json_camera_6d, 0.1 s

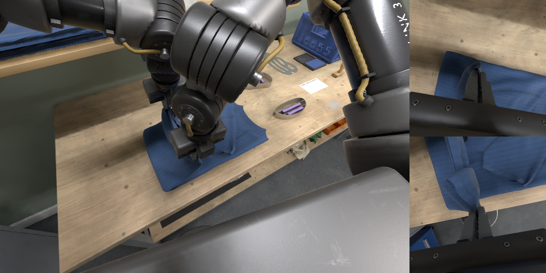R -23 45 434, -10 49 87, 88 -36 30, 5. L -123 -105 542, -19 31 93, 88 -36 30, 4. Base. Head -17 54. Camera 686, 0 -58 -81
{"right": {"position": [-0.023, 0.045, 0.434], "rotation": [-0.459, -0.795, 0.396, 0.883, -0.360, 0.301], "gripper": 0.005}, "left": {"position": [-0.123, -0.105, 0.542], "rotation": [-0.431, -0.879, 0.206, 0.882, -0.362, 0.301], "gripper": 0.004}, "base": [0.000, 0.000, 0.000], "head": [-0.302, 0.950]}

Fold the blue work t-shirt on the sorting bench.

{"right": {"position": [-0.029, 0.046, 0.433], "rotation": [-0.475, -0.788, 0.392, 0.874, -0.373, 0.310], "gripper": 0.000}, "left": {"position": [-0.132, -0.104, 0.541], "rotation": [-0.445, -0.872, 0.202, 0.874, -0.374, 0.310], "gripper": 0.001}, "base": [0.000, 0.000, -0.018], "head": [-0.301, 0.950]}
